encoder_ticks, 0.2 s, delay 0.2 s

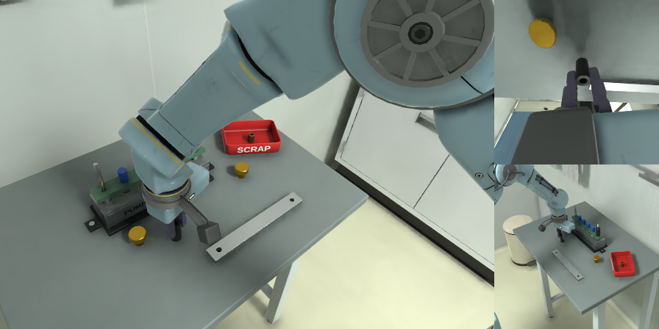R joints -21 50 -5 91 -7 46 -15, 602 180 52, 0 0 -100, 30 -95 0, 17. Torso joints 529. Camera 297 335 527, 50 -52 -69, -65 -75 8
1805,2621,1996,3078,1972,2571,1873,17,529

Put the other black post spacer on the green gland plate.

1816,2614,2023,2921,1877,2760,1725,0,529
